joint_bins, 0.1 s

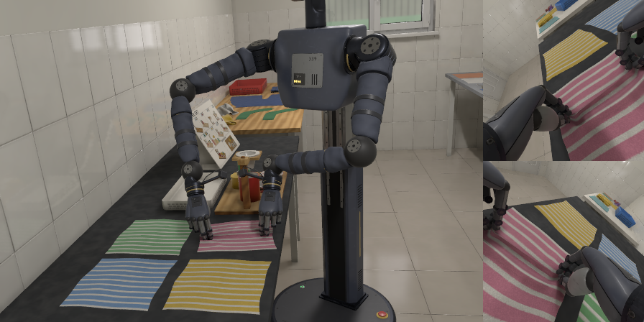R joints 74 33 -132 77 20 -2 74, 526 -155 15, -6 7 -100, 72 69 1, 0, tips 16 47 121, 24 56 125, 6 54 123, -10 43 56, -22 42 51. L joints 38 11 -94 89 4 -93 123, 411 -5 17, 6 -8 -100, -85 -53 -1, 0, tips 14 -42 125, 24 -52 126, 6 -52 126, -9 -40 58, -21 -40 52. Torso joints 844. Base. Camera 1483 842 706, -72 -62 -31, -63 77 -8

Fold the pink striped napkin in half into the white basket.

129 128 128 129 128 127 128 0 128 128 128 128 128 128 128 128 128 128 128 128 128 128 128 128 128 128 129 128 127 128 0 128 128 128 128 128 128 128 128 128 127 128 128 128 128 128 128 128 128 128
